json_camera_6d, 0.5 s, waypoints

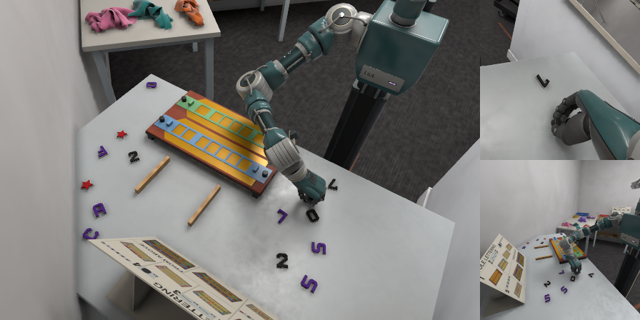R 206 115 1060, -7 61 79, 98 21 -7, 9, tips 16 35 124, 24 60 125, 6 59 126, -10 40 61, -21 40 56. Base. Camera 886, 6 -60 -79
{"arm": {"position": [0.206, 0.115, 1.060], "rotation": [0.206, -0.767, 0.607, 0.976, 0.206, -0.072], "gripper": 0.009, "thumb": [0.016, 0.035, 0.124], "index": [0.024, 0.060, 0.125], "middle": [0.006, 0.059, 0.126], "ring": [-0.010, 0.040, 0.061], "little": [-0.021, 0.040, 0.056]}, "base": [0.000, 0.000, 0.000]}

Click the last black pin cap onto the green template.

{"arm": {"position": [0.194, 0.052, 1.047], "rotation": [0.044, -0.792, 0.609, 0.997, 0.077, 0.029], "gripper": 0.000, "thumb": [0.016, 0.048, 0.120], "index": [0.023, 0.054, 0.123], "middle": [0.006, 0.051, 0.123], "ring": [-0.010, 0.041, 0.057], "little": [-0.021, 0.041, 0.052]}, "base": [0.000, 0.000, 0.000]}
